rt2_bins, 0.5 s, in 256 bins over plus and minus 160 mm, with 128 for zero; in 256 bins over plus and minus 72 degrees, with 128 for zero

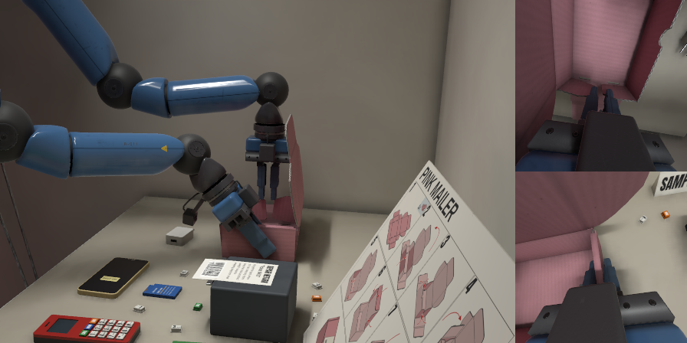R 619 5 828, 66 -4 -75, -5 -100 1, 13. L 607 215 872, 0 -2 -100, -100 6 0, 15. Base. Camera 663 -1057 1233, -6 97 -24, 100 7 3

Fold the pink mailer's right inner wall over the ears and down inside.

0 128 128 138 128 128 128 230 128 128 128 128 128 128 213 128 128 128
